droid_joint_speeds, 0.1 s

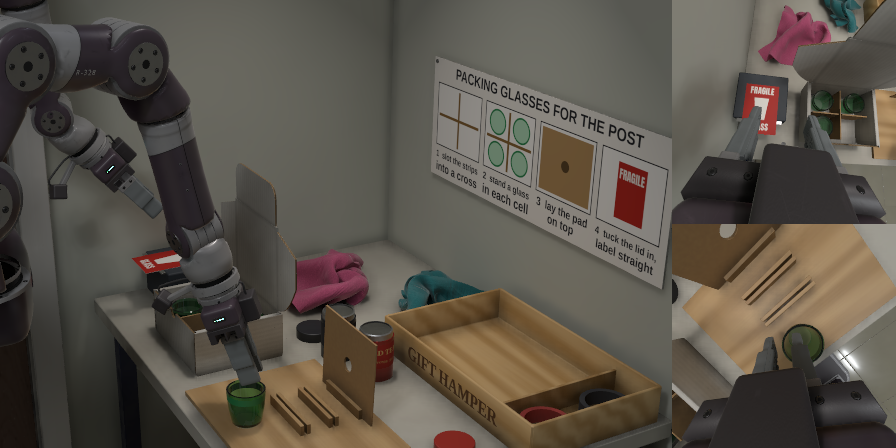R joints -18 25 61 80 -82 14 129, 436 -126 78, 27 -17 -95, -52 -85 0, 22. L joints 23 4 55 110 -37 -32 10, 438 274 205, 65 -6 -75, -9 -100 1, 57. Torso joints 852. Base. Camera -139 -1389 838, 46 81 -36, 87 -49 1

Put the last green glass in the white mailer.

[0.01, 0.13, 0.19, -0.30, -0.09, -0.01, 0.08, 0.77, 0.00, 0.00, 0.00, 0.00, 0.00, 0.00, 0.00, 0.39, 0.000, 0.000, 0.000, 0.00]
